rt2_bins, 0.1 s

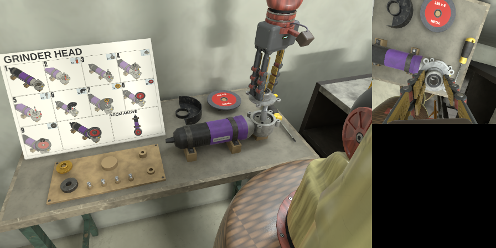R 433 -168 976, 0 1 -100, 14 -99 -1, 40. Camera -31 256 1345, 71 -29 -64, -39 -92 -2

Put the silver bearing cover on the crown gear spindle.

0 128 127 128 128 128 128 195
